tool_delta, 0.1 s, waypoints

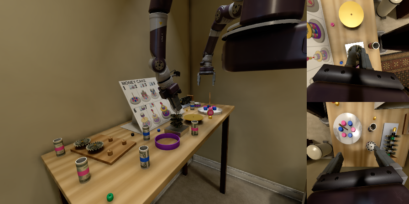R 386 111 1028, -13 97 -20, -85 -1 52, 94. L 103 169 635, 38 90 22, 51 -1 -86, 15. Base. Camera 1097, -1 21 98, 100 7 0

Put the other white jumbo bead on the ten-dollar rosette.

R501500500 L495500509501499499496 B500501500
